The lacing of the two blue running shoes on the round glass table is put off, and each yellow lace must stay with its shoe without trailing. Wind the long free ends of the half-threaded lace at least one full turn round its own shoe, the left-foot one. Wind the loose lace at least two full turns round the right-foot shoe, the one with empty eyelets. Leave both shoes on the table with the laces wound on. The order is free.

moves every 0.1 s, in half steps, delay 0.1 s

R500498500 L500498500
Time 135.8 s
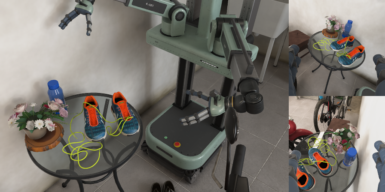C540 R420653558464560429409495541126t500425646i512574647m488574647e464626608 L543683452410532529525481595126t500575645i512426647m488426647e599663459

R500502500 L500502500
R500512500e500514500 L500512500e500514500
R500526500e500528500 L500526500e500528500
R500542500e500544500 L500542500e500544500
R500554500e500554500 L500554500e498556499
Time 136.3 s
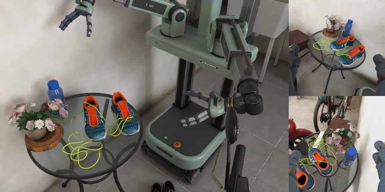C540 R420656558464560429409495541126t500425646i512574647m488574647e464630608 L543686452410532529525481595126t500575645i512426647m488426647e599667459

R500564500e500562500 L500562500e498564499
R500556500e500556500 L500556500e500556500
R500548500e500550500 L500548500e500550500
R499548502e500550500 L500548500e500550500
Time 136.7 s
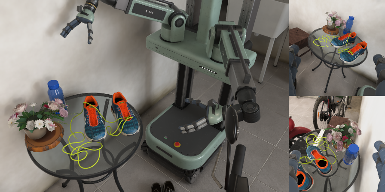C540 R420667558464560429409495541126t500425646i512574647m488574647e464640608 L543696452410532529525482595126t500575645i512426647m488426647e599677459

R499550502e500552500 L500550500e500552500
R500554500e500556500 L500554500e500556500
R500556500e500556500 L500556500e498558499
R500552500e500554500 L500552500e500554500
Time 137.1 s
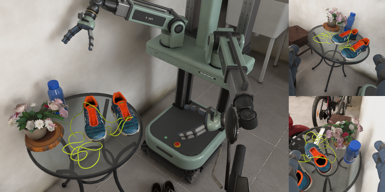C540 R420676558464560429409495541126t500425646i512574647m488574647e464649608 L543706452410532529525482595126t500575645i512426647m488426647e599686459

R500552500e500554500 L500552500e500554500
R500552500e500554500 L500552500e500554500
R500552500e500554500 L499552502e500554500
R500544500e500548500 L500544500e500548500
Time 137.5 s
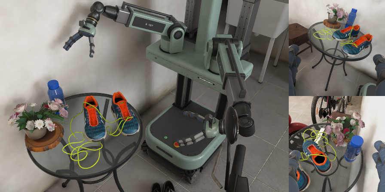C540 R420685558464560429409495541126t500425646i512574647m488574647e464659608 L543715452410532529525481595126t500575645i512426647m488426647e599696459

R500532500e498536499 L500532500e500534500
Re498520499 L500516500e500518500
hold
hold
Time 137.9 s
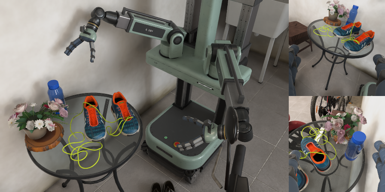C540 R420690558464560429409495541126t500425646i512574647m488574647e464663608 L543720452410532529525481595126t500575645i512426647m488426647e599700459

hold
R507506497503496500500t500505500i500495500m500495500 L496504502t500495500i500506500m500506500
R515512496504492501500 L492508504499502502500t500488500i500512500m500512500
R526522491507486500500t500504500i500496500m500496500 L484516508498506503500t500488500i500512500m500512500
R537530489510480497500t500504500i500496500m500496500 L479522512497508505500t500490500i500511500m500511500
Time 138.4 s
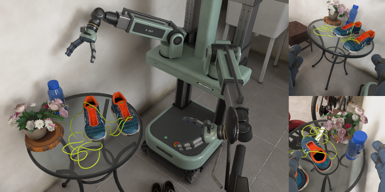C540 R422692557466561429408494539122t500430646i512569647m488569647e465664608 L542721453410532530525482595115t500567646i512435647m488435647e598702459

R549540483514472498500 L471532516495510507500t500493500i500511500m500511500
R560546481517468497500t500501500i500499500m500499500 L467536519494510508500t500495500i500511500m500511500
R568552477520462497500t500508502i500494501m500494501 L463542521494512508500t500495500i500511500m500511500
R573556476520460497500t500502500i500498500m500498500 L459544523494514508500t500494500i500511500m500511500
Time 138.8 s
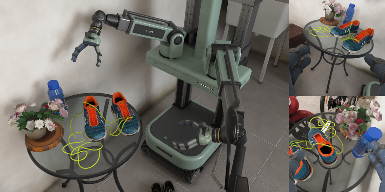C540 R431699555478567429403493523116t500433646i512566647m488566647e466667605 L537727456411529534531486594092t500558646i512448647m488448647e594708460

R574558474520458497500t500510502i500492502m500492502 L457546523494514508500t500492500i500511500m500511500
R577560474522458496500t500500499i500499500m500499500 L457546523493514510500t500491500i500511500m500511500
R577560474522458496500t500496499i500503499m500503499 L457546523493514510500t500491500i500512500m500512500
R574560474522458496500t500494498 L458546524493514510500t500491500i500512500m500512500
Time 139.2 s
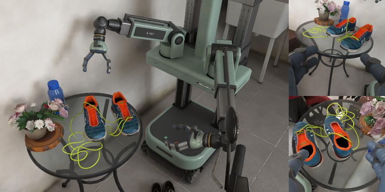C540 R444710550497576435400493497105t500439647i512561648m488561648e469671598 L529735460412525541540491591070t500549646i512461647m488461647e587717459

R572558475520460497500 L459544523494512508500t500491500i500512500m500512500
R568552477520462497500 L462542522494512508500t500491500i500507500m500507500
R561546479517468497500 L467536519495510507500t500489500i500506500m500506500
R551538482514472498500 L472530515497510505500t500488500i500504500m500504500
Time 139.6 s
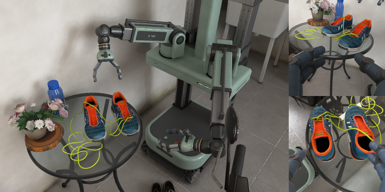C540 R457720546512583446404497473113t500434645i512565647m488565647e471676590 L522743464414522547547497588048t500538646i512473647m488473647e580724459

R539530486511480498500 L479522512497506505500i500501500m500501500
R529522491508484499500 L484516508498506503500t500494498i500507498m500507498
L491508506t500495500i500501500m500501500
Lt500493498i500505499m500505499
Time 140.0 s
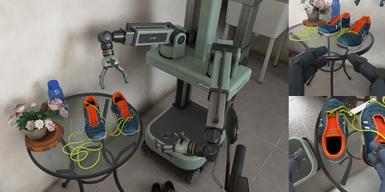C540 R464725544519587454408500461114t500434645i512565647m488565647e473678585 L519747466416521550551500586032t500527645i512478646m488478646e576728459

Lt500498500i500498500m500498500
Li500499500m500499500
hold
R500502500
R502512497
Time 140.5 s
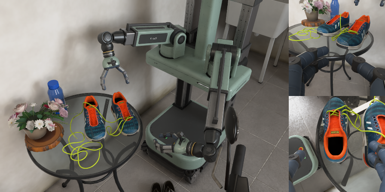C540 R464726544520587454408500461114t500434645i512565647m488565647e473678585 L519747466416521550551500586029t500524645i512478646m488478646e576728459

R503526495
R507550490
R511570488
R514584483
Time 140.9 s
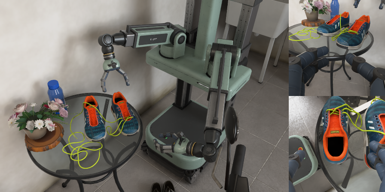C540 R465731543520587454408500461114t500434645i512565647m488565647e474684584 L519747466416521550551500586029t500524645i512478646m488478646e576728459

R515588479
R515584472
R514576470
R514564470
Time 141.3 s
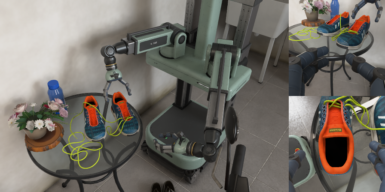C540 R468747539520587454408500461114t500434645i512565647m488565647e476696581 L519747466416521550551500586029t500524645i512478646m488478646e576728459

R512550476t500507500i500495500m500495500
R508536481t500513500i500489500m500489500
R506522487i500489500m500489500
Rt500508500i500489500m500489500
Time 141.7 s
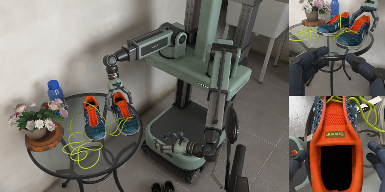C540 R470755535520587454408500461098t500443646i512558647m488558647e477702578 L519747466416521550551500586029t500524645i512478646m488478646e576728459

Rt500504500i500489500m500489500
R500500500t500504500i500489500m500489500
Rt500505500i500489500m500489500
Rt500507500i500501500m500488500
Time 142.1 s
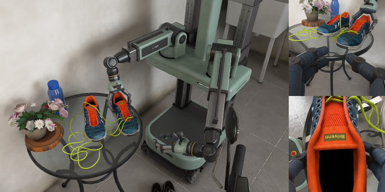C540 R470756534520587454408500461079t500449646i512546647m488545647e477702578 L519747466416521550551500586029t500524645i512478646m488478646e576728459

Rt500498500i500500499m500500499
Rt500507500i500493499m500495499
R500496500t500518500i500485499m500488499
R500486500t500525498i500481498m500482498
R500472500m500482498 L500498500
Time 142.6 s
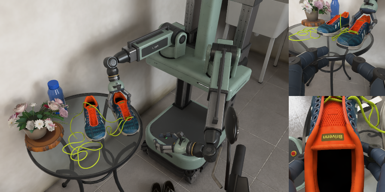C540 R470756534520587454408500461075t500451646i512543646m488542646e477702578 L519747466416521550551500586029t500524645i512478646m488478646e576728459

R500452500t500527496i500477497m500478497
R501436498
R502414497
R506396495498498499500
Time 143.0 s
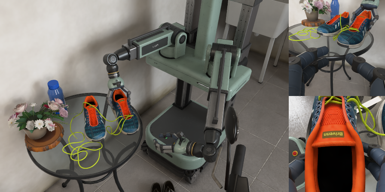C540 R470748534519587454408500461074t500452646i512543647m488542646e478694578 L519747466416521550551500586029t500524645i512478646m488478646e576728459

R509382491497498498500
R512374486495498497500
R515372482495496497500
R519370477495496497500
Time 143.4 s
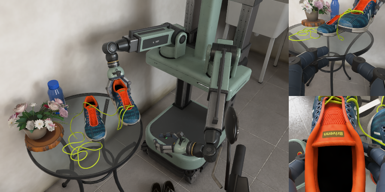C540 R472728532521586454408500460074t500452646i512543647m488542646e478678576 L519747466416521550551500586029t500524645i512478646m488478646e576728459

R521370473495496497500
R524370473493496495500
R526370470492494494500
R526370470492492494500
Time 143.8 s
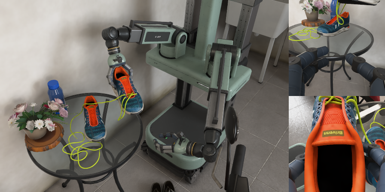C540 R476706528523585452409501458073t500452646i512543647m488542646e479661572 L519747466416521550551500586029t500524645i512478646m488478646e576728459

R526372470490492493500
R526372470487492494500
R526372470486490492500
R525372468486488492500
